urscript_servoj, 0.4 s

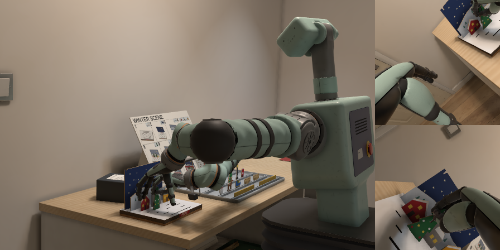R joints 81 11 -88 89 34 -111 131, 535 100 68, 59 -8 -80, 81 15 57, 0, tips 16 51 95, 18 61 107, 4 61 105. L joints 19 94 -17 140 74 -75 86, 403 311 124, -1 0 -100, -100 0 1, 81, tips 13 10 103, 18 -89 104, 3 -90 105. Torso joints 215. Base. Camera -370 1470 508, 51 -85 -13, -86 -51 4
servoj([1.4110, 0.1961, -1.5315, 1.5559, 0.5948, -1.9395, 2.2923]) # right
rq_move(255) # right
set_thumb([0.016, 0.051, 0.095]) # right
set_index([0.018, 0.061, 0.107]) # right
set_middle([0.004, 0.061, 0.105]) # right
servoj([0.3353, 1.6397, -0.2957, 2.4462, 1.2924, -1.3055, 1.5086]) # left
rq_move(0) # left
set_thumb([0.013, 0.010, 0.103]) # left
set_index([0.018, -0.089, 0.104]) # left
set_middle([0.003, -0.090, 0.105]) # left
set_torso([0.215])
set_base([0.000, 0.000, 0.0000])

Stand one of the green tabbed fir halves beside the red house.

servoj([1.4075, 0.1963, -1.5335, 1.5555, 0.5915, -1.9383, 2.2938]) # right
rq_move(253) # right
set_thumb([0.016, 0.052, 0.095]) # right
set_index([0.018, 0.061, 0.106]) # right
